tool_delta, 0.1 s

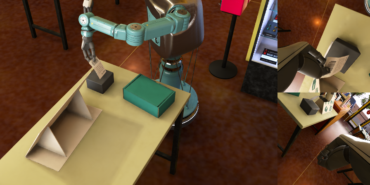R -325 1229 1937, 0 100 -1, -34 -1 -94, 0, tips 14 41 123, 22 51 125, 4 49 125. L -258 1212 1466, 37 62 -69, 59 -73 -34, 0, tips 15 -39 124, 20 -52 125, 4 -50 125. Base. Camera 1385, 0 71 71, 100 1 0

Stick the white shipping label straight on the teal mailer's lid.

R499500500t501503499i499498499m500500500 L495515488491500504500t500494498i500504499m500502499 B500500500
